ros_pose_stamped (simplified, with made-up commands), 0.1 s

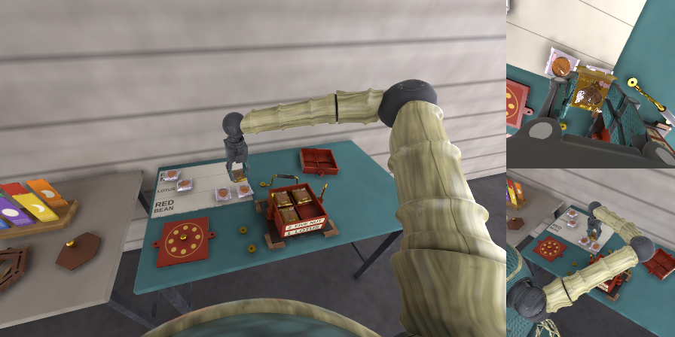R 744 -57 134, 2 0 -100, 14 -99 0, 51. Base. Head -10 41. Camera 133 -15 694, 74 -13 -66, -17 -98 0
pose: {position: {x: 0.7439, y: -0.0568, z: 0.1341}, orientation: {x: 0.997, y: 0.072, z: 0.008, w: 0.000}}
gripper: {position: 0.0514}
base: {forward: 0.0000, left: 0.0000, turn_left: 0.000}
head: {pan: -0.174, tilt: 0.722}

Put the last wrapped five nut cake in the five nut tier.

pose: {position: {x: 0.7193, y: -0.1056, z: 0.1438}, orientation: {x: 0.998, y: 0.063, z: 0.002, w: 0.004}}
gripper: {position: 0.0498}
head: {pan: -0.171, tilt: 0.722}
